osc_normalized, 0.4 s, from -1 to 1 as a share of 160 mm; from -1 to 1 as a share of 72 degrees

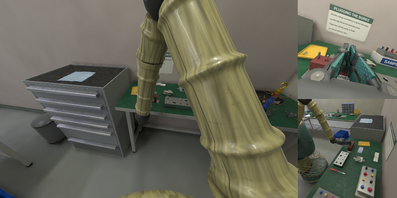R 754 -152 91, 93 -37 7, -37 -93 0, 4. Base. Camera 136 -19 466, 80 -17 -57, -21 -98 0

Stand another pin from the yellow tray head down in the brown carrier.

[0.002, -0.002, -0.022, 0.000, 0.000, 0.000, 1.00, 0.000, 0.000, 0.000]
